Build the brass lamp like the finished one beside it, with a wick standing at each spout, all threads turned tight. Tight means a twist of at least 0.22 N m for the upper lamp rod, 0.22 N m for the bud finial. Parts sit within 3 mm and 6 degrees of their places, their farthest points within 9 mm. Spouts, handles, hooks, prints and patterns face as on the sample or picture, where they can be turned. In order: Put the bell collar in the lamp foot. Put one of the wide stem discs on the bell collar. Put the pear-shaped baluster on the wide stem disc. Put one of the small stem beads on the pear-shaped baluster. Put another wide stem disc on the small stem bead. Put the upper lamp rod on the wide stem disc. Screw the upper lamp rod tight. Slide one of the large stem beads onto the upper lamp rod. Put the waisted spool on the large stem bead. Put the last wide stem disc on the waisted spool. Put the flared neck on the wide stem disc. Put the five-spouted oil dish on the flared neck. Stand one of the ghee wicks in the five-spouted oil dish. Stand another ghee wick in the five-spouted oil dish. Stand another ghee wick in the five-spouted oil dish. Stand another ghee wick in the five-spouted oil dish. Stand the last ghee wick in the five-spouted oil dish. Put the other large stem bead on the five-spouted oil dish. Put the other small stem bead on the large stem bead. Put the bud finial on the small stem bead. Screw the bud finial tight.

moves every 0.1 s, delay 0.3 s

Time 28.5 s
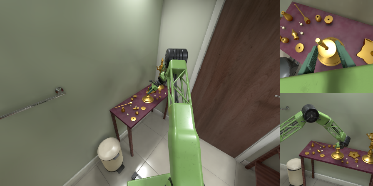C535 R522673497434575503505500600053e556545412 E491535

hold
hold
R500500500500500500511
hold
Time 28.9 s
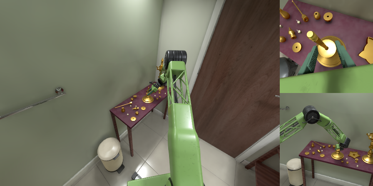C535 R522677498434575503505500600053e556548414 E491535

hold
hold
R501499500
R505493500
R508486500501500500500
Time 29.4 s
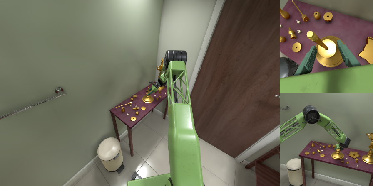C535 R522677498434575503505500600064e556548414 E491535

R503478501502499499500
R492473501503498498500
R476471499505497497500
R463474495505496496500
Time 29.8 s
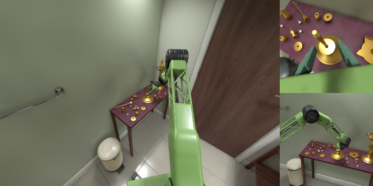C535 R524673498435576504505499600064e557546413 E491535

R454482487504496496500
R452491479502496496500
R454499473501495496500
R456505469500495496500
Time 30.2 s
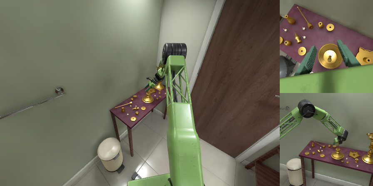C535 R512661496438578506500492600064e550536407 E491535

R458511466498495496500
R460515464497495496500
R462517464498495496500
R463517463498495496500
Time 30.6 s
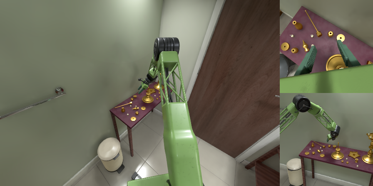C535 R492662484443582503492491599064e535529401 E491535

R462518463498495496500
R462518464498494496500
R463517464498494496500
R464518464498494496500
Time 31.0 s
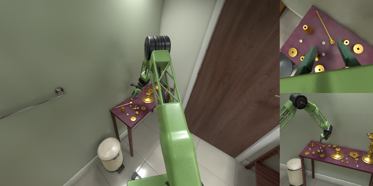C535 R475669468448585496485495599064e522527398 E491535

R466517467499494497500
R470514471500495497500
R479510479500496498500
R486506486500497499500
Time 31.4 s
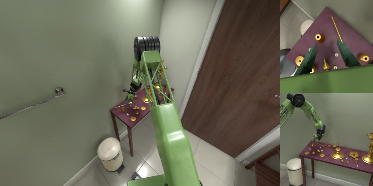C535 R458677452454588489475499597064e508527395 E491535

R494503494
hold
hold
hold
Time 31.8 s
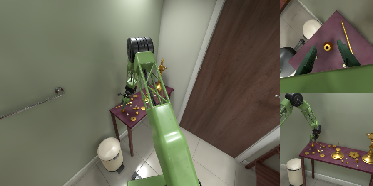C535 R450681444457589487470499596064e498528393 E491535

R500506500500500500491
R500513500
R500522500
R500528500
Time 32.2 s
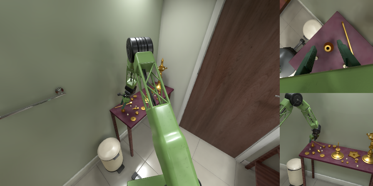C535 R450681443457589487470499595064e498527393 E491535

R501529500
R501524500
R500517500
R499511500
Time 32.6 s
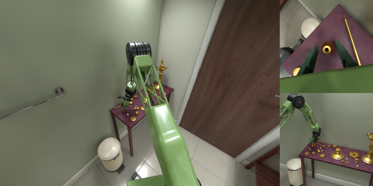C535 R450692443457589487470499595055e496533397 E491535

R500505500
hold
R500500500
hold
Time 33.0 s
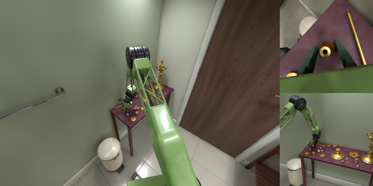C535 R450698443457589487470499595055e495539401 E491535

R500500500499500499460
R500500500499500499460
R500500500500500500460
R500500500500500501460
R500500500500500500490
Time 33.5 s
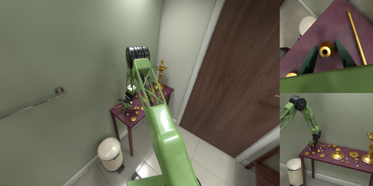C535 R450698443457589487470500596054e495540401 E491535

R500500500500500500490
R500500500500500500490
hold
hold
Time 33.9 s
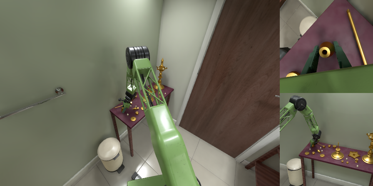C535 R450699443457589486470500596042e495540401 E491535

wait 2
R501491501
R504482503
R513472509500500501500
R522466516500500502500
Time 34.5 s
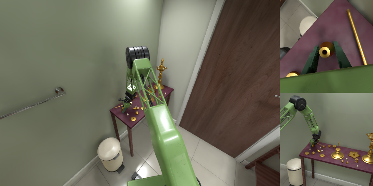C535 R450699443457589486470500596042e495540401 E491535

R529463522500501503500
R533464525499501503500
R535467527499500502500
R535468527500500502500
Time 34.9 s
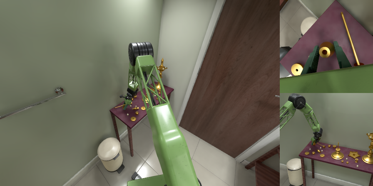C535 R455688447456589486470500596042e501533398 E491535

R536469527
R537470527500500501500
R537472528
R538474528
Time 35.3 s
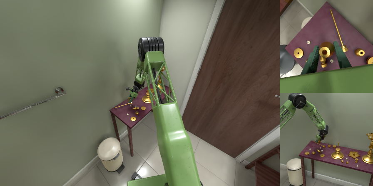C535 R470673459453587486471499596042e515527397 E491535

R539475529
R540476529501499499500
R540479530
R540480530500500498500
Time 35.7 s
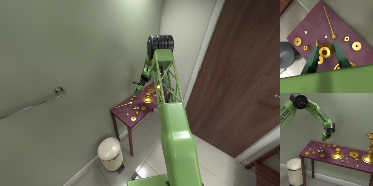C535 R487661471452587486471499596042e527525397 E491535

R542482530500500498500
R540483529501500498500
R534487525501500498500
R526493519500500498500
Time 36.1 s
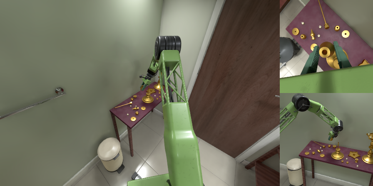C535 R505651484454587486470500595042e537527400 E491535

R516502512500500498500
R508508506
R502506502
R501502500
